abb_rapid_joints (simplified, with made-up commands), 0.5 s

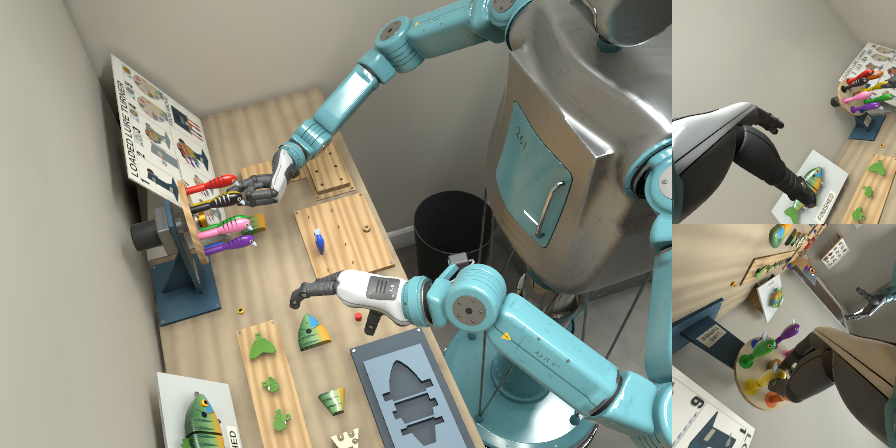R joints 42 46 -65 70 -143 -32 116, 627 -261 177, 100 -1 4, 1 100 10, 4, tips 16 32 124, 16 58 125, 6 45 63. L joints 58 58 -46 119 51 -48 29, 535 186 362, 45 -25 -86, -74 43 -51, 96, tips 15 12 123, 21 -106 124, 4 -106 125. Torso joints 429. Base. Camera 622 674 1182, -13 -61 -78, -95 30 -8
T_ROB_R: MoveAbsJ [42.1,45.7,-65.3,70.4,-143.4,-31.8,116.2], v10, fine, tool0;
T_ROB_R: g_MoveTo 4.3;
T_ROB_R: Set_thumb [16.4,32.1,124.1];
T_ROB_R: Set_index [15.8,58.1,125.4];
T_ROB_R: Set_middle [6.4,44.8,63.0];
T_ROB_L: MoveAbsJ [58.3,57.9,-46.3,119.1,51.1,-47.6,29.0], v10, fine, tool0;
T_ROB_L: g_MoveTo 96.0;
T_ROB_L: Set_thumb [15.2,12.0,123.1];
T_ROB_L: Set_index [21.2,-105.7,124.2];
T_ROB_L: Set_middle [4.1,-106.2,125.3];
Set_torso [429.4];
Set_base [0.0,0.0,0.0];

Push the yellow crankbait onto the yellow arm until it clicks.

T_ROB_R: MoveAbsJ [38.8,47.9,-63.1,75.4,-141.5,-30.6,112.8], v40, fine, tool0;
T_ROB_R: g_MoveTo 13.0;
T_ROB_R: Set_thumb [16.4,25.4,124.3];
T_ROB_R: Set_index [14.7,66.2,125.6];
T_ROB_R: Set_middle [6.4,44.8,65.0];
T_ROB_L: MoveAbsJ [58.3,58.0,-46.3,119.2,51.1,-47.6,29.1], v10, fine, tool0;
